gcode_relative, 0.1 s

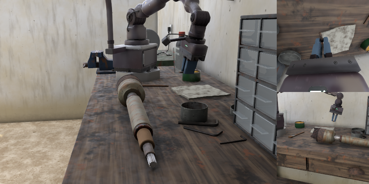R 369 -345 1001, -23 10 -97, -65 72 23, 9. Camera 626 -1290 1169, -42 87 -25, 90 43 -2

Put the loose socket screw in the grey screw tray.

G91 G1 X15.1 Y-2.7 Z-4.0 A-1.0 B-4.1 C-5.6 S0.0
